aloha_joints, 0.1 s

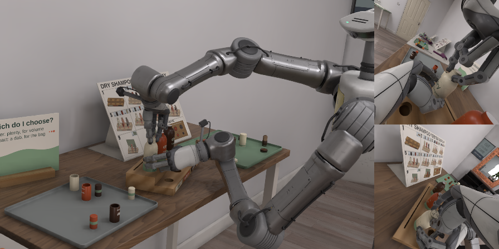R joints 109 3 -101 51 108 -108 156, 678 67 999, 0 0 -100, -6 -100 0, 17, tips 16 33 134, 27 69 136, 6 64 135, -11 46 60. L joints 30 8 -48 99 -44 -96 148, 673 69 927, 91 -18 -37, -19 -98 0, 36, tips 14 -24 134, 27 -77 135, 7 -77 135, -11 -46 60. Torso joints 679. Base. Camera 213 1503 1497, 23 -93 -28, -96 -26 7
[0.532, 0.139, -0.839, 1.722, -0.771, -1.681, 2.587, 0.35, 0.014, -0.024, 0.134, 0.027, -0.077, 0.135, 0.007, -0.077, 0.135, -0.011, -0.046, 0.060, 1.907, 0.044, -1.769, 0.898, 1.879, -1.881, 2.727, 0.16, 0.016, 0.033, 0.134, 0.027, 0.069, 0.136, 0.006, 0.064, 0.135, -0.011, 0.046, 0.060, 0.679, 0.000, 0.000, 0.000]

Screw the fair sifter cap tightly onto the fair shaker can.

[0.533, 0.137, -0.838, 1.716, -0.773, -1.682, 2.592, 0.20, 0.013, -0.058, 0.122, 0.024, -0.058, 0.130, 0.006, -0.060, 0.129, -0.011, -0.046, 0.060, 1.907, 0.041, -1.769, 0.891, 1.881, -1.885, 2.729, 0.17, 0.016, 0.033, 0.133, 0.028, 0.068, 0.136, 0.006, 0.064, 0.136, -0.011, 0.045, 0.061, 0.679, 0.000, 0.000, 0.000]
